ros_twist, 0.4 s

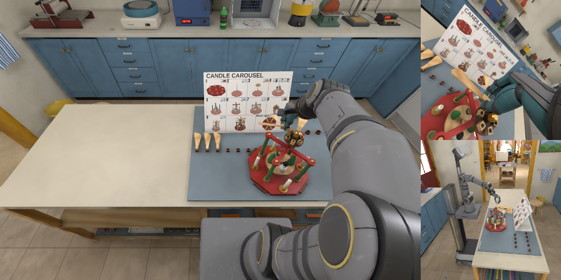R 424 -93 289, -5 2 -100, 99 -15 -5, 7, tips 13 29 104, 20 49 105, 6 48 105. Base. Head 0 52. Camera 14 159 722, 62 0 -78, 0 -100 0

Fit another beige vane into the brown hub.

twist: {linear: {x: -0.005, y: -0.015, z: -0.017}, angular: {x: 0.00, y: 0.00, z: 0.14}}
gripper: {position: 0.000}
thumb: {thumb_x: 0.000, thumb_y: 0.000, thumb_z: 0.000}
index: {index_x: 0.000, index_y: 0.000, index_z: 0.000}
middle: {middle_x: 0.000, middle_y: 0.000, middle_z: 0.000}
cmd_vel: {linear: {x: 0.000, y: 0.000}, angular: {z: 0.000}}
head: {pan: 0.00, tilt: 0.00}
